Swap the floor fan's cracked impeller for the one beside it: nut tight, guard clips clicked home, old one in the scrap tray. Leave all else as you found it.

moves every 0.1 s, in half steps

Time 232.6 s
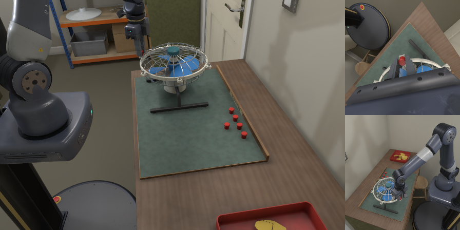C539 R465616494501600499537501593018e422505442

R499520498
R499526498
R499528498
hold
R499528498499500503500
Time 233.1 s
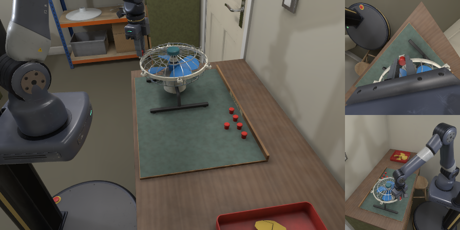C539 R465616494501600500537500593018e422505442

hold
hold
R499512498
R498496497
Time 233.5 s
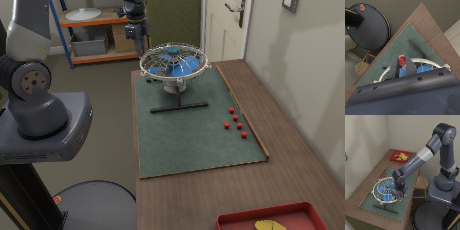C539 R465616494500600499537501593018e422506442

R498494497
hold
hold
R499494498500500500513
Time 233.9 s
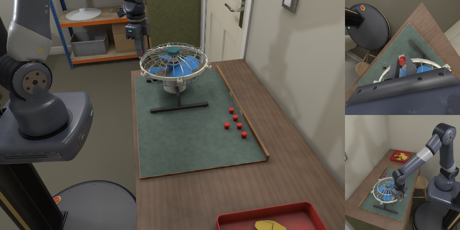C539 R465616494500600499537501593018e422505442

hold
hold
R499498498
R499490498
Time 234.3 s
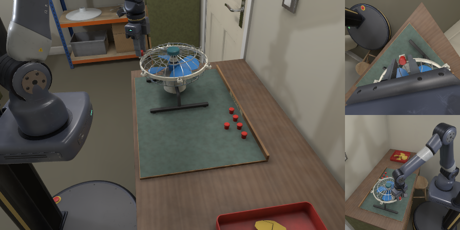C539 R465616494500600499537501593031e422505442

R499476498
R505460493
R515448482
R536450466
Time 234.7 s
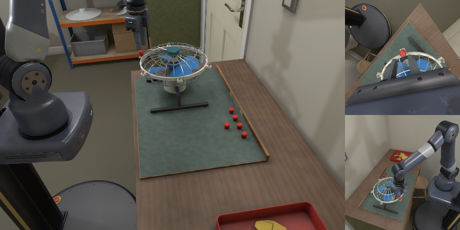C539 R468606492500600499537501593031e420503438

R560464448
R577478436
R581484432
R581488432
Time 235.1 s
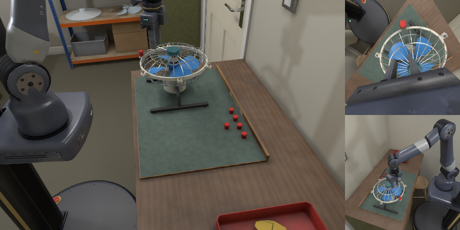C539 R484602479500600499537501593031e424503433

R579494433
R580502430
R578508431
R577514434
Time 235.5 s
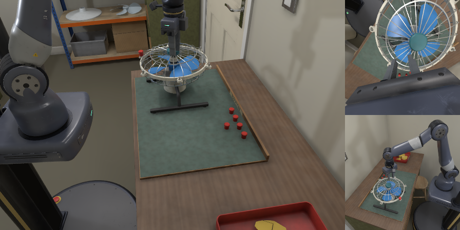C539 R501603464499600499537501593031e433506430

R580520434
R579528433
R576536435
R571544439501500497500
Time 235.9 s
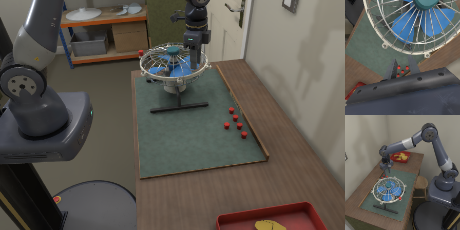C539 R519610451499600499537501593031e445512427

R569550443
R565558445
R562564447
R560568448
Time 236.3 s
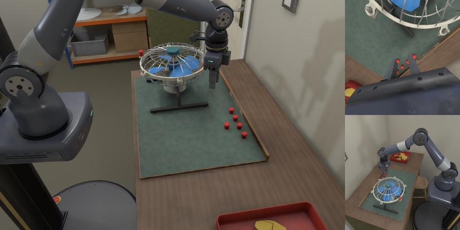C539 R533623439500600500537500593031e458522424

R559568449
R559570449
R557570450
R554564454
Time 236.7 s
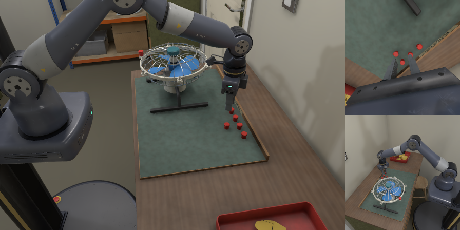C539 R546639429500600500537500593031e471536419

R548556459
R537544468
R522528478
R509512488
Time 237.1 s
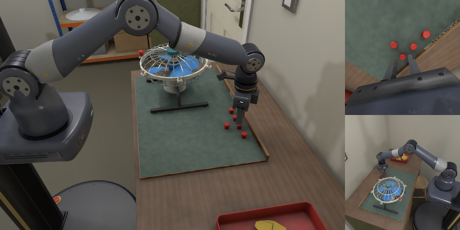C539 R553647423500600500537500593031e478548416

hold
R500500500
hold
hold
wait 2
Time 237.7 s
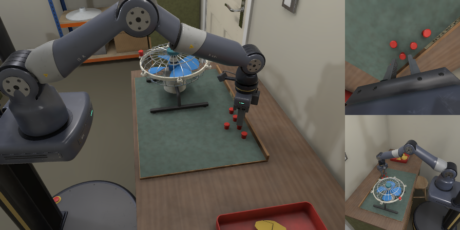C539 R553648423500600500537500593031e478549416

R498496501
hold
hold
hold
R497508499
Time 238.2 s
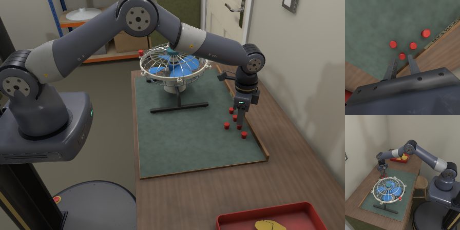C539 R553647423500600500537500593031e478549416

R497518499
R497528499
R499530498
R499524498
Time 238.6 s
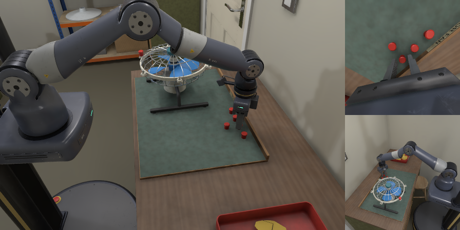C539 R553653423500600500537500593031e479552416

R499516498
hold
hold
R497498499500500500469
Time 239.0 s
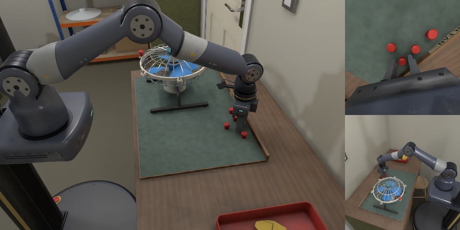C539 R553655423500600500537500593031e480554416

hold
hold
hold
hold
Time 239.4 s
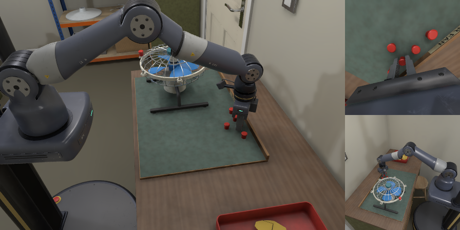C539 R553655423500600500537500593019e480554416

hold
R499482498
R497460502
R488436520
R477422540
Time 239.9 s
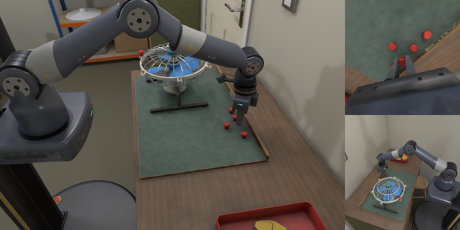C539 R552648424500600500537500593018e477548417

R468416557
R464418566
R462422567
R462422567
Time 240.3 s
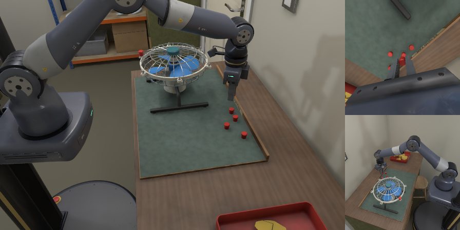C539 R546630438500600499537500593018e469535423

R462422567
R461422570
R460426573
R460432573
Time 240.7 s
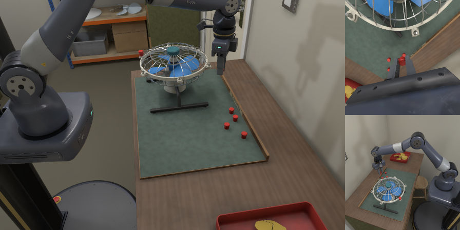C539 R538614453500600499537500593018e461526430

R462452567
R467472560
R476490543
R484502525
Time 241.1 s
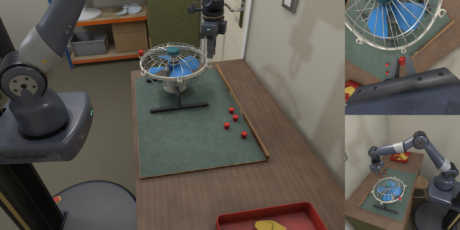C539 R531607466500600499537501593018e456523435

R491504509
R497500502502500499500
hold
hold
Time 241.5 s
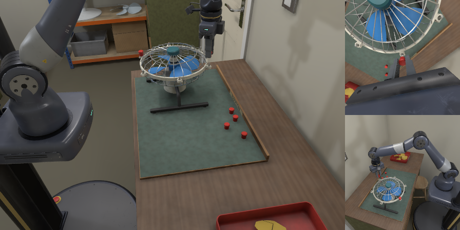C539 R530608468501600500537500593018e455523435

hold
hold
R498498497
hold
R498498497
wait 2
R498512497
R499524498
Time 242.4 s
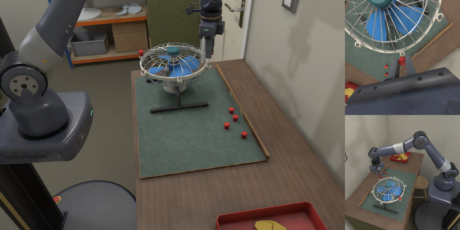C539 R530609468501600500537500593018e455523435

R499528498
R499524498
R498522497
R499522498
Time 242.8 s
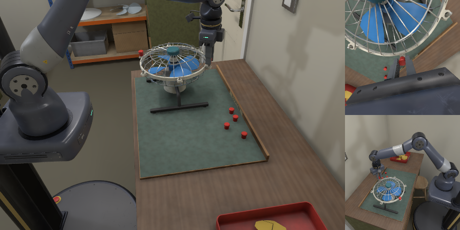C539 R530615468500600500537500593019e457525436

R499522498
R497518499
R496524497
R496528497
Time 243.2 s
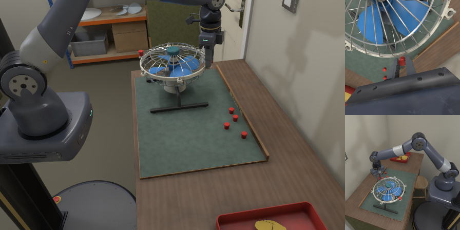C539 R530617468501600500537499593018e457525436

R498528497
hold
hold
R498512497
R496496497
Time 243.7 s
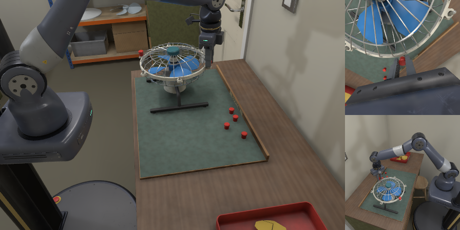C539 R530617468501600500537499593018e457525436

R496494497
hold
hold
R498494497500500500513
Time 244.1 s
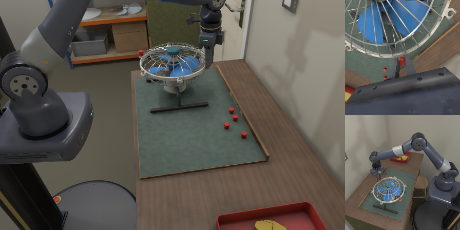C539 R530617468501600500537500593018e457525436

hold
hold
R497496499
R497488499
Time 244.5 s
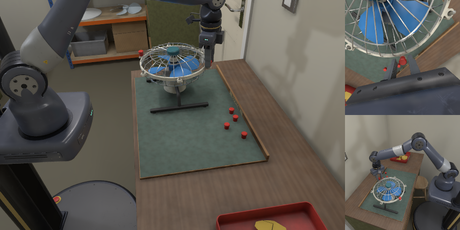C539 R530616468500600500537500593031e457525436

R497474499
R499460494500496500500
R503452485500490500500
R506464469500482500500
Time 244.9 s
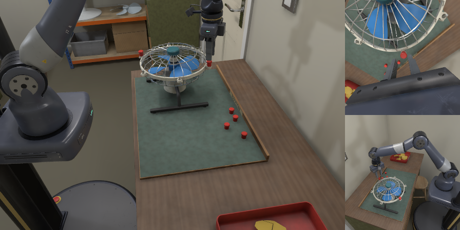C539 R531608466501600500533500595031e456523435

R509490454500472500500
R511514446500464500500
R513524445500464500500
R513534445500464500500
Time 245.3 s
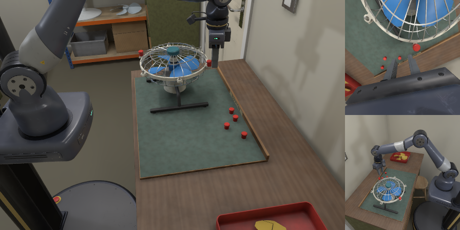C539 R534611455500600500508500600031e457523430

R512544443500462500500
R513552442500462500500
R513560445500462500500
R513564445500462500500
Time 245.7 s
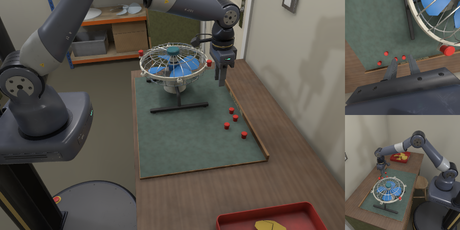C539 R537623443500600500479500598031e462526425

R513566445499464498500
R514566444499464498500
R513566445500462500500
R512560448500466500500
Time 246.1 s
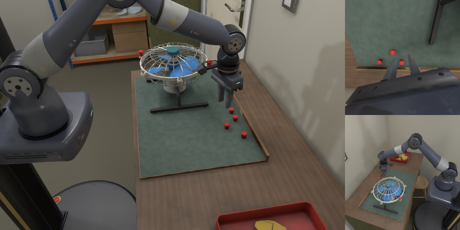C539 R540638431499600500453499588031e468533421

R511556450499468498500
R508544461499474498500
R504530475500484500500
R501516486500490500500
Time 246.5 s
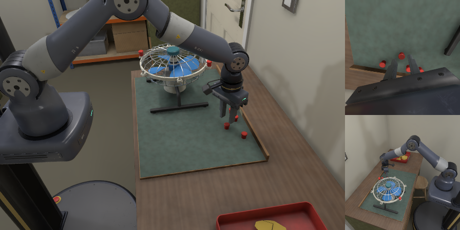C539 R542647424499600500439500579031e472539417

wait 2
R499498498
hold
R499504498
R497512499
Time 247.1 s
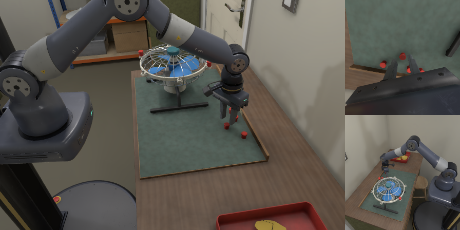C539 R542648423500600500438500579031e473540416

R500522500
R500530500
R500528500
R497522499
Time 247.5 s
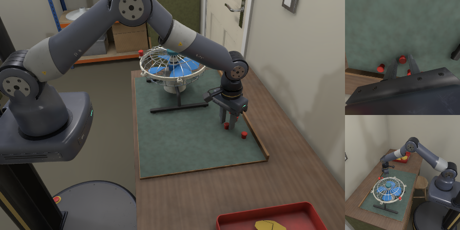C539 R542654423499600500438500579031e475543417

R499510498
hold
hold
R497500499500500500469
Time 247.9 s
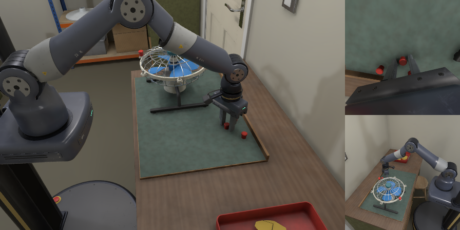C539 R542655423500600500438500579031e475544417

hold
hold
hold
hold
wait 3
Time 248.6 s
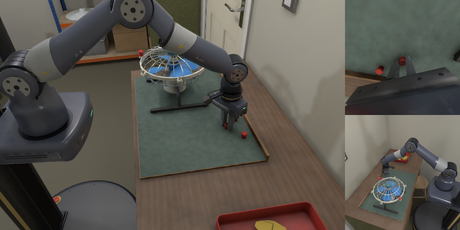C539 R542655423500600500438500579018e475544417

R497482499
R492464502
R478440510
R461422517
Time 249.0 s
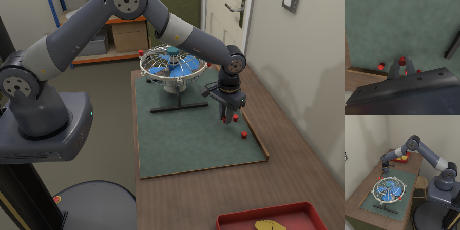C539 R539646425500600500438500579018e472539417

R449414524
R440418529500500500500
R436420529
R436422529
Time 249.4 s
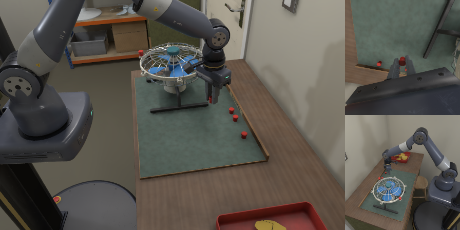C539 R527628431500600500438501579018e459522419

R436420529
R434422530
R431426532
R427434534
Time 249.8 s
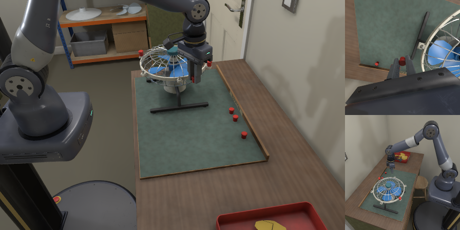C539 R513612438501600500438501579018e444510420

R419454536
R412472543500500500500
R406486546
R404494545
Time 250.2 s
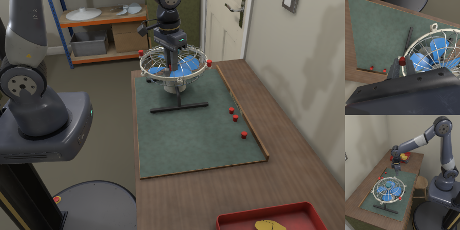C539 R494607447501600499438501579018e428502421

R405500544
R407500543
R419500539
R432502531
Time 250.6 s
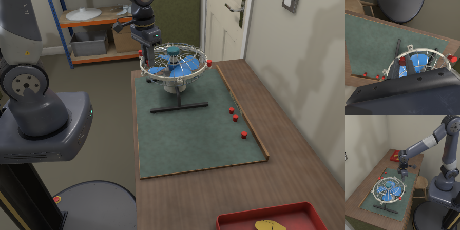C539 R475607456501600499438501579018e416498421

R451502523
R470502512500500500500
R489502504
R496500500
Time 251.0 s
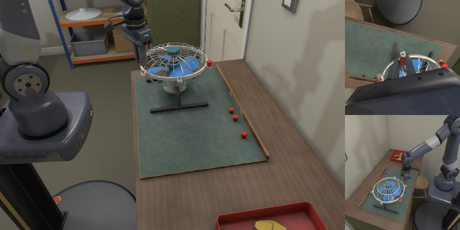C539 R469607459501600499438501579018e413497421

hold
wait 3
R502500499
hold
R502500499
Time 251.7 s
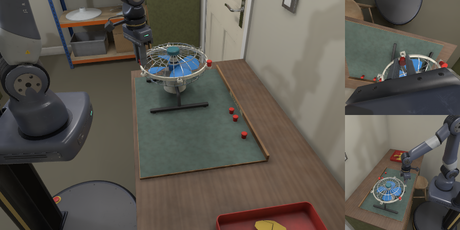C539 R470607459501600499438501579018e413497421

hold
hold
hold
R499512498
R499524498
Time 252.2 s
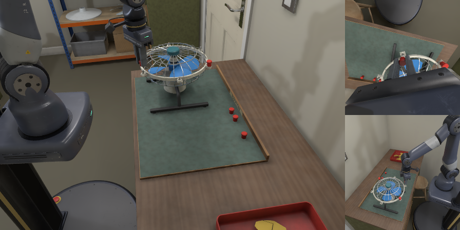C539 R470609459501600499438501579018e413498422

R499528498
R500526500
R499524498
R499522498
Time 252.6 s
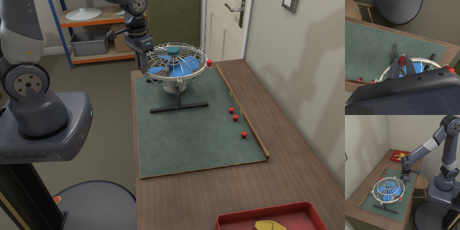C539 R470615459501600499438501579018e417499424

R501520497
R499520498
R499524498
R499528498
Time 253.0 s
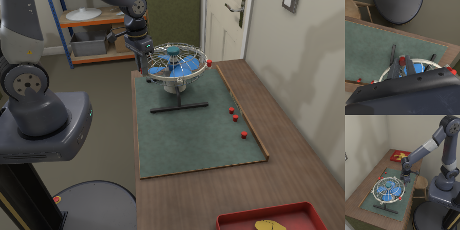C539 R470616459502600500438501579018e418499425

R499530498
hold
hold
R499512498
R499498498
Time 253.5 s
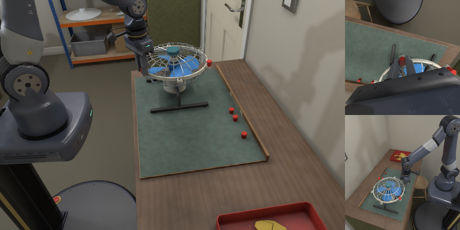C539 R470616459501600499438501579018e418499425

R499494498
hold
hold
R499494498498500501513
hold
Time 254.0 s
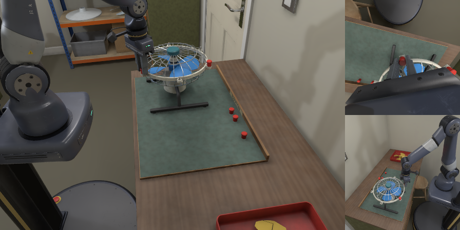C539 R470616459501600499438501579025e418499425

hold
hold
R499498498
R499486498
